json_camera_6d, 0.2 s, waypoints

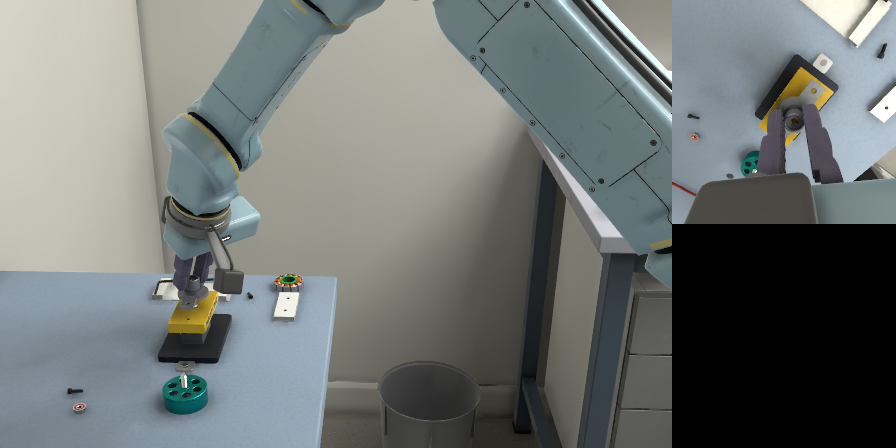R -175 62 907, -26 74 62, 72 -28 64, 16. Base. Camera 502, -1 -92 -40
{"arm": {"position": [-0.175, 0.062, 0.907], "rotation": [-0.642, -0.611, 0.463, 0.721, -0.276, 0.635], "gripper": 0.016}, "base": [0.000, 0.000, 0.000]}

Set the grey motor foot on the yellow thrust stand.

{"arm": {"position": [-0.175, 0.066, 0.908], "rotation": [-0.637, -0.613, 0.467, 0.726, -0.275, 0.630], "gripper": 0.000}, "base": [0.000, 0.000, 0.000]}
